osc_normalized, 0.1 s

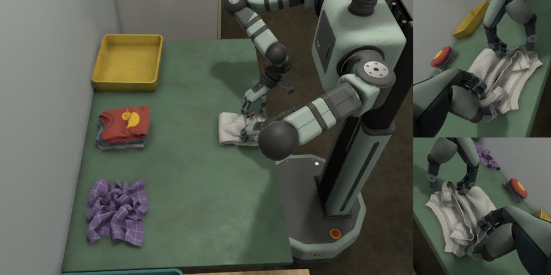R 301 -37 819, -2 15 -99, 96 29 2, 41, tips 13 13 104, 18 66 105, 3 66 105, -10 66 102. L 311 76 818, -5 -14 -99, -89 46 -3, 41, tips 13 -13 105, 18 -66 105, 3 -66 106, -10 -66 102. Base. Camera 515 934 1920, -3 -62 -79, -100 5 -1

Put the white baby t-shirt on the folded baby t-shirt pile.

[-0.025, -0.004, -0.001, -0.003, 0.030, 0.000, -0.01, 0.000, 0.000, 0.000, 0.000, 0.000, 0.000, 0.000, 0.000, 0.000, 0.000, 0.000, 0.000, -0.024, 0.005, -0.002, 0.002, 0.025, 0.001, -0.01, 0.000, 0.000, 0.000, 0.000, 0.000, 0.000, 0.000, 0.000, 0.000, 0.000, 0.000, 0.000, 0.000, 0.000, 0.000]
